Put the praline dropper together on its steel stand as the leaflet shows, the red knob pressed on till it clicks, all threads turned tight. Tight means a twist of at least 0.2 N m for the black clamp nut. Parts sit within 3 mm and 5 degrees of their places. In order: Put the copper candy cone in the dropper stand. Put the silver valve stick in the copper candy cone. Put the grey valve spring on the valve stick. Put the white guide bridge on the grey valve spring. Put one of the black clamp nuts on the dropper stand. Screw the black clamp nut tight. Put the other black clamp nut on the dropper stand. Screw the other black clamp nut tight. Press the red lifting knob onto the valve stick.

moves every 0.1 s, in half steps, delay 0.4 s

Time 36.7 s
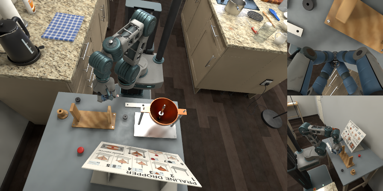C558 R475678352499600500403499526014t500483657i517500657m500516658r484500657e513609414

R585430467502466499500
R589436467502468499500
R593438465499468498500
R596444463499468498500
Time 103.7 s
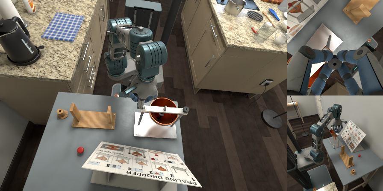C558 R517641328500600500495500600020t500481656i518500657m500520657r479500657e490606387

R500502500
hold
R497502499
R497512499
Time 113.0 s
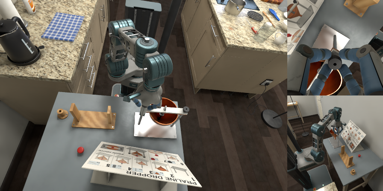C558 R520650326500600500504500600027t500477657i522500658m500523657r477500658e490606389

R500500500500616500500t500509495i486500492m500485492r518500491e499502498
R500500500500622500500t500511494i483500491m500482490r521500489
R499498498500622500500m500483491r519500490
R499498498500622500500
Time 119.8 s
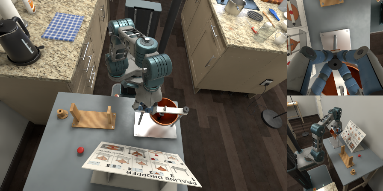C558 R520651326500600500593500536019t500482657i519500657m500520658r480500658e489606389

R498498497500620500500
R498498497500620500500
R496498498500622500500
R496498498500622500500
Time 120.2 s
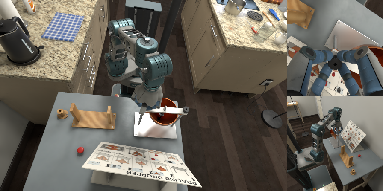C558 R520651327500600500587500450020t500482657i519500657m500520658r480500657e489605389

R496498498500622500500e499504498
R496498498500620500500
R495498499500620500500
R496498500500622500500
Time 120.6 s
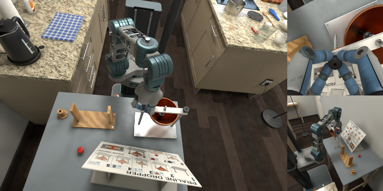C558 R520651327500600500515500401020t500481657i519500657m500520658r480500657e490605389

R496498500500622500500
R496498500500620500500
R496498500500620500500
R496498500500622500500e497502502
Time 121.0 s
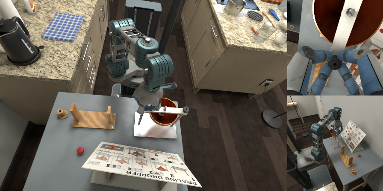C558 R520651326500600500433500426019t500481657i519500657m500520657r480500657e490605389

R496498500500622500500t500509496i487500494m500486493r514500494
R497498502498622501500t500503499i496500498m500495498r505500498
R497498502500612500500t500499500i501500500m500501500r499500500
R497498502500570500500t500497500i503500500m500503500r497500500
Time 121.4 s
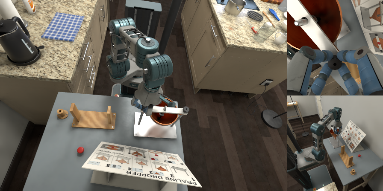C558 R520651326500600500400500507019t500481657i518500657m500520657r480500657e490605389

R498500501500526500500t500495500i505500500m500505500r496500500
Rt500495500i506500500m500505500r496500499
R500500500500500500500t500496500
R500498500500492500500t500499500
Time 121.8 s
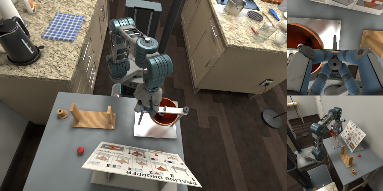C558 R520651326500600500438500578023t500479658i520500657m500521658r478500658e490604389

R500498500500450500500i501500500
R500500500500404500500
R500500500500384500500
R500500500500380500500
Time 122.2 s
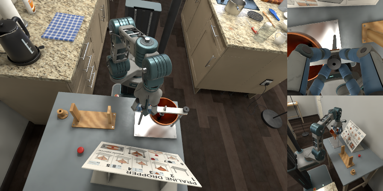C558 R520651326500600500441500581033t500474658i526500657m500526658r474500657e490604389

R500500500500380500500
R500500500500380500500e497506495
R500500500500378500500
R498500501500378500500
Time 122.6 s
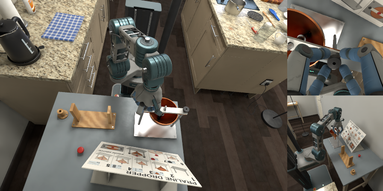C558 R520651326500600500403500526033t500474657i526500657m500526658r474500657e490604389

R502500499500380500500
R502500499500380500500
R500500500500380500500
R500500500500380500500
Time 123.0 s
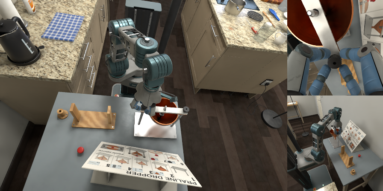C558 R519651326500600500420500440033t500474657i526500657m500526658r474500657e489605389

R500500500500380500500
R500500500500380500500
R500500500500380500500
R500500500501378502500
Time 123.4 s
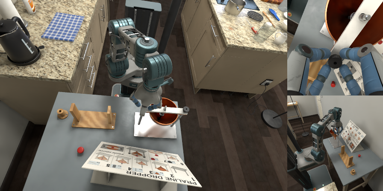C558 R520651326500600500497500400033t500474657i526500657m500526658r474500657e490605389

R500500500501378502500
R500500500500380500500e498508497
R500500500500380500500
R498500501500380500500
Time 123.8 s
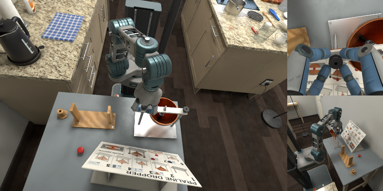C558 R520651326501600500576500435033t500474657i526500657m500526658r474500657e490605389

R502500499500380500500
R502500499500380500500
R498498501499380498500
R498500501499380498500t500505500i495500500m500494500r504500500
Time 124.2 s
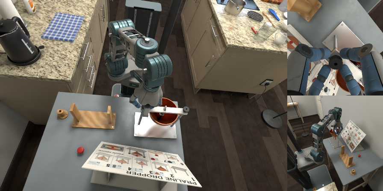C558 R519651326500600500598500519033t500474657i526500657m500526658r474500657e490606388

R500500500498380501500
R500500500498388501500t500505500i495500500m500494500r504500500
R500500500500428500500t500505500i495500500m500494500r504500500
R500500500500482500500t500505500i495500500m500499499r505500500
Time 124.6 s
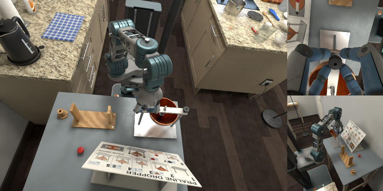C558 R520651326500600500547499588033t500474657i526500657m500526658r474500657e490606389

R500500500500546500500t500500499i495500500r499500500
R500500500500596500500t500504498i496500498m500492497r505500498e499506498
R500500500500618500500t500508495i489500494m500484493r512500494
R500500500500620500500t500513494i483500490m500478490r518500491
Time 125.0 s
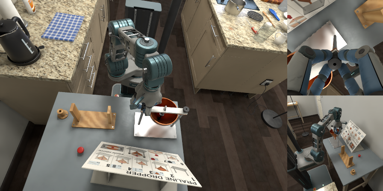C558 R520651326500600500484500599022t500480658i520500658m500521659r477500658e489606389

R500500500500620500500i483500490m500479489r518500490
R500498500500622500500r517500491
R499498498500622500500
R499498498500620500500
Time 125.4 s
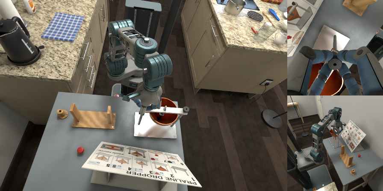C558 R520651326500600500550500587020t500481657i518500657m500520658r479500657e489606389

R499498498500620500500
R499498498500622500500
R498498497500622500500
R498498497500622500500e498506497
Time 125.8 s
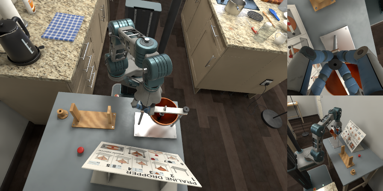C558 R520651327500600500599500515019t500482657i518500657m500520658r479500657e489606389

R498498497500622500500
R496498498500620500500
R496500498500620500500
R496498498500622500500
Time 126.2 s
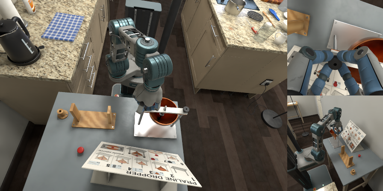C558 R520651327500600500574500432019t500481657i519500657m500520658r480500657e490606389

R496498498500622500500
R495498499500622500500
R495498499498622501500
R496498500500622500500
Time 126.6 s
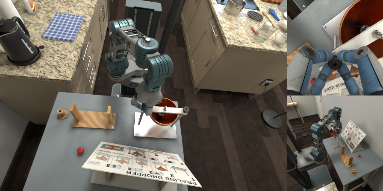C558 R520651327500600500493500400019t500481657i518500657m500520658r480500657e490605389

R496498500500620500500e497504499
R496498500500620500500
R496498500500622500500
R496498500500622500500t500509496i487501493m500485493r513501494
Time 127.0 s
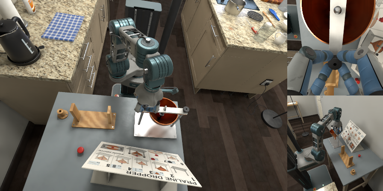C558 R520651326500600500418500443019t500481657i518500657m500520658r480500657e490605389

R497498502498620501500t500503499i496500498m500495498r504500498
R497498502500612500500t500499500i501500500m500501500r499500500
R497498502500572500500t500497500i503500500m500503500r497500500
Rt500495500i505500500m500505500r496500500
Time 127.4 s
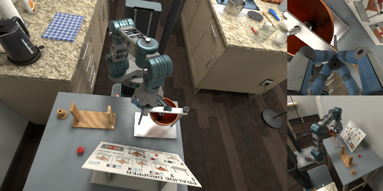C558 R520651326500600500404500529019t500481657i518500657m500520658r479500657e490605389

R498500501500504500500
hold
Rt500499500i502500500r501500500
R502500499500490500500t500499500r501500500
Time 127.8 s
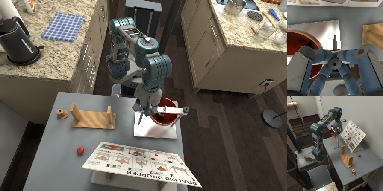C558 R520651326500600500442500581025t500478658i521500657m500522658r477500657e490604390

R500500500500450500500i502500500r500500501
R500500500500406500500r499500500
R500500500500384500500m500500499r499500500
R500500500500380500500
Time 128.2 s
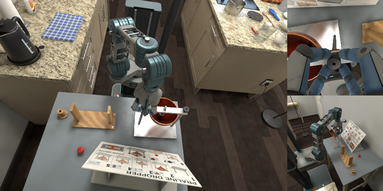C558 R520651326500600500441500581031t500475658i524500657m500526658r475500657e490604389

R500500500500378500500
R500500500500378500500
R500500500500380500500e496506498
R500500500500380500500
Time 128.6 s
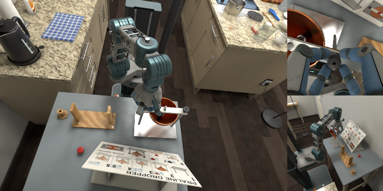C558 R520651326500600500403500526032t500474658i526500657m500526658r474500657e490604389

R498500501500380500500
R502500499500380500500
R502500499500380500500
R500498500500380500500
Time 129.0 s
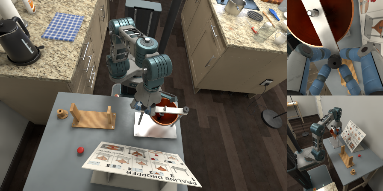C558 R520651326500600500420500440032t500474658i526500657m500526657r474500657e490605389

R500498500500380500500
R500500500500380500500
R500500500500378500500
R500500500500378500500
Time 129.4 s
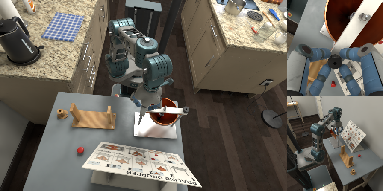C558 R520651326500600500497500400032t500474658i526500657m500526657r474500657e490605389

R500500500501380502500e498508497
R500500500499380503500
R498500501500380500500
R500500500500380500500
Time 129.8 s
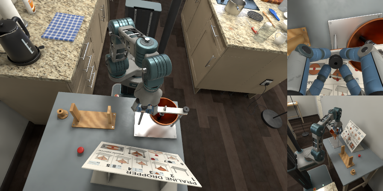C558 R520651326501600500576500435032t500474658i526500657m500526657r474500657e490605389

R500500500500380500500
R498500501500380500500
R500500500500380500500
R502500499500378500500t500505500i496500500m500496500r505500500
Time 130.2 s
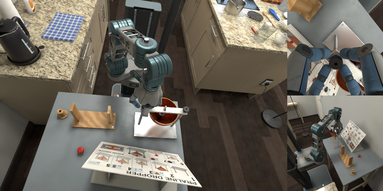C558 R520651326500600500598500519032t500474658i526500657m500526657r474500657e489606389

R500500500500378500500
R500500500500388500500t500505500i496500500m500496500r505500500
R500500500500430500500t500506500i496500500m500496500r501500500e498504501
R500500500500482500500t500503500i496500501m500496501
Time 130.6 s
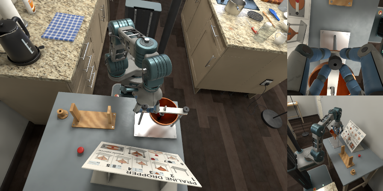C558 R520651326500600500547500588032t500475658i526500657m500525657r474500657e490606389

R498500501500544500500t500500499i496500501m500501500r499500500
R498500501500592500500i498500500
R500500500498614501500t500509496i492500495m500490495r510500495
R500500500500616500500t500515494i484500491m500480491r520500491
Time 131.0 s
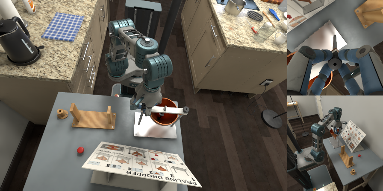C558 R520651326500600500484500599023t500480658i521500657m500522658r478500658e490606388

R500500500500616500500t500519491i477500486m500474486r526500486e499504498
R500498500500618500500t500517492i478500487
R500498500500618500500
R502498499500616500500
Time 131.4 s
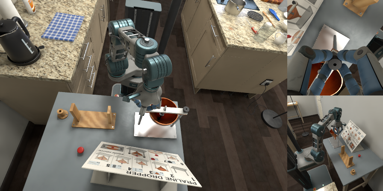C558 R520651326500600500548500588021t500481657i519500657m500522657r478500657e490605389

R502498499500616500500m500475486
R501498497500616500500
R501498497500616500500
R500498496500618500500e499504498
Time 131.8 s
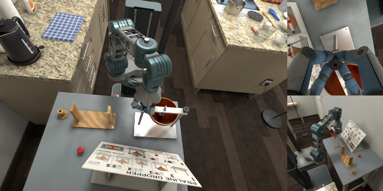C558 R520651327500600500598500520020t500482657i518500657m500521657r479500657e489606389

R498498497499618498500
R498498497497616499500
R498498497500616500500
R498498497500618500500
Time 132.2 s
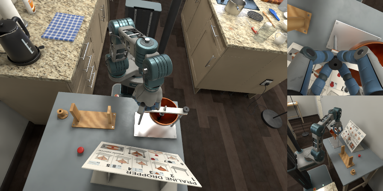C558 R520651327500600500579501439020t500482657i518500657m500521657r480500657e490605389

R495498496500618500500
R495498496499616498500
R496498498499616498500e497504499
R495498499500618500500
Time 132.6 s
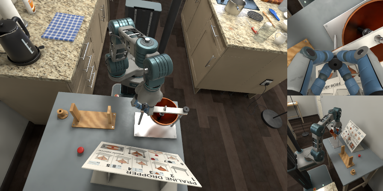C558 R520651327500600500505500400020t500482657i518500657m500521657r480500657e490605389

R495498499498618501500
R495498499500618500500
R493498500500616500500
R496498500500618500500
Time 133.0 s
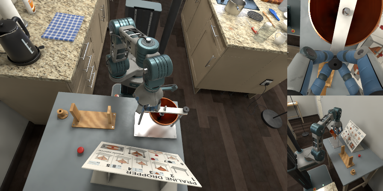C558 R520651326500600500427500431020t500482657i518500657m500520657r480500657e490605389

R494498501500618500500
R494498501500610500500
R497498502501570502500
R497498502501526502500
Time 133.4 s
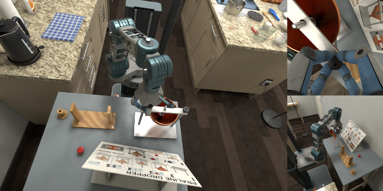C558 R520651326500600500401500511020t500482658i518500657m500520657r479500657e490605389

hold
R497498502500502500500
hold
hold
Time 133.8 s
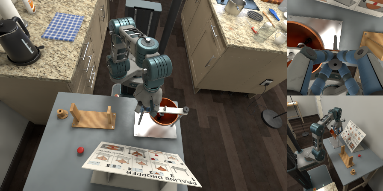C558 R520651326500600500426500567020t500482658i518500657m500521657r479500657e490604389

Rt500512494i483500491m499481490r518500491
Rt500504498i494500497m500493497r506500497
Rt500499500i501500500m500501500r499500500
Rt500497500i503500500m500503500r497500500
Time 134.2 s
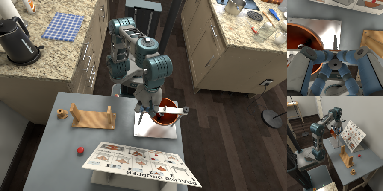C558 R520651326500600500426500568021t500481658i519500657m500521657r479500657e490604389

R497500502t500496500i505500500m500505500r496500500
Rt500494500i506500500m500506500r495500500
Rt500494499m500503500r497500500
Rt500497499r499500500
R500500500500492500500i501500500m500499500r501500500
R500500500500452500500t500501500
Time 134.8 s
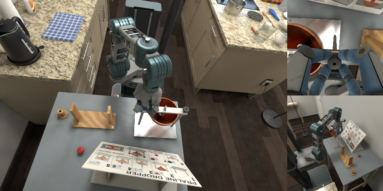C558 R520651326500600500427500568031t500476658i523500657m500526658r474500658e490604389

R500500500500408500500
R500498500500388500500
R500498500500384500500e498506497
R500500500500384500500
